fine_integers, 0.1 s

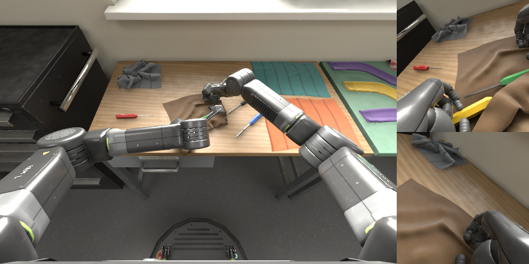R 615 -40 777, -9 19 -98, 91 42 0, 13, tips 17 27 107, 17 66 108, 6 44 74, -10 40 66, -21 39 59. L 447 46 789, 12 -12 -99, -72 -69 0, 5, tips 18 -33 107, 18 -61 108, 6 -45 62, -10 -43 56, -22 -42 51. Base. Head 0 52. Camera 100 0 1338, 56 0 -83, 0 -100 0
61534,-4031,77653,-15951,-24941,-1619,1299,1710,2713,10658,1722,6650,10805,640,4375,7427,-972,4020,6583,-2148,3923,5946,44680,4554,78885,28184,-12009,2406,485,1779,-3331,10658,1797,-6123,10811,635,-4509,6246,-995,-4298,5599,-2159,-4159,5121,0,0,0,-1,9066

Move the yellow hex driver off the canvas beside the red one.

61511,-4051,77429,-15944,-24940,-1600,1414,1644,2638,10743,1640,6740,10790,640,4394,7425,-976,4048,6569,-2076,3938,5919,44365,4947,78878,28184,-12011,2389,0,1812,-4215,10217,1929,-5140,10287,640,-4430,6322,-1008,-4328,5578,-2119,-4158,5120,-5,0,0,-22,9062
